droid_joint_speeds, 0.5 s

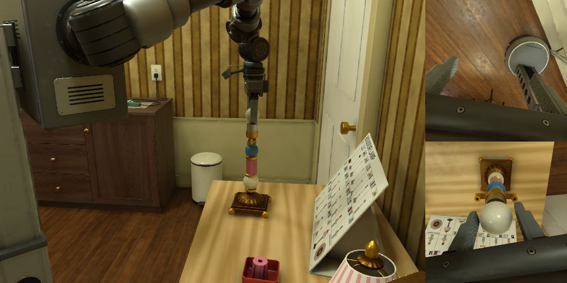R joints 111 -1 -132 78 -52 29 -153, 591 -69 1085, 0 0 -100, 58 81 0, 54. L joints 1 133 3 127 -63 35 136, 333 477 1273, 0 0 -100, 0 -100 0, 110. Torso joints 870. Base. Camera -174 -912 1364, 56 77 -31, 81 -59 -1

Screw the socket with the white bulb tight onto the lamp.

[0.00, -0.01, -0.01, -0.01, 0.00, 0.01, -0.03, 0.65, 0.00, 0.00, 0.00, 0.00, 0.00, 0.00, 0.00, 0.00, 0.000, 0.000, 0.000, 0.000]
